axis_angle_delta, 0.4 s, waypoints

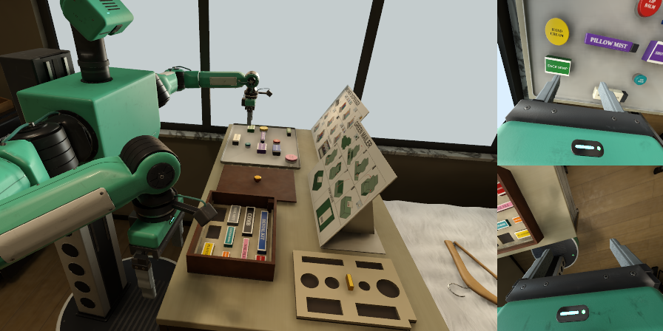R 404 -389 1035, 1 0 -100, 0 -100 0, 110. L 365 701 903, 0 -1 -100, 10 -99 1, 74. Base. Camera 608 -749 1469, -14 86 -49, 98 19 4

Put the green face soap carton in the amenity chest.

right position: 0.0 -0.1 0.0; rotation: -0.45 0.89 -0.10 0.6
left position: -0.1 5.3 -1.4; rotation: 0.86 -0.44 -0.27 1.4
base: 0.1 -0.1 0.0
